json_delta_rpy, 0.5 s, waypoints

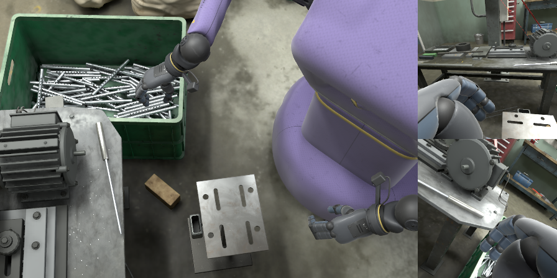R 456 -466 479, 13 7 -99, 65 -76 4, 35, tips 16 15 105, 26 66 106, 7 66 106. L 482 54 570, -14 -54 -83, -97 26 -1, 36, tips 16 -15 105, 26 -66 107, 7 -66 107. Camera 924 53 1730, -34 -25 -91, -62 78 2

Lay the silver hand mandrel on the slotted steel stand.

{"right": {"position": {"x": 112.7, "y": 12.9, "z": 17.3}, "rotation": {"roll": -8.7, "pitch": 0.3, "yaw": 8.9}, "thumb": {"thumb_x": 0.1, "thumb_y": -0.3, "thumb_z": 0.0}, "index": {"index_x": 0.0, "index_y": 0.1, "index_z": 0.0}, "middle": {"middle_x": 0.0, "middle_y": 0.1, "middle_z": 0.0}}, "left": {"position": {"x": 0.0, "y": -0.1, "z": -0.1}, "thumb": {"thumb_x": 0.2, "thumb_y": -0.2, "thumb_z": -0.2}, "index": {"index_x": 0.0, "index_y": 0.4, "index_z": -0.1}, "middle": {"middle_x": 0.0, "middle_y": 0.4, "middle_z": -0.1}}}
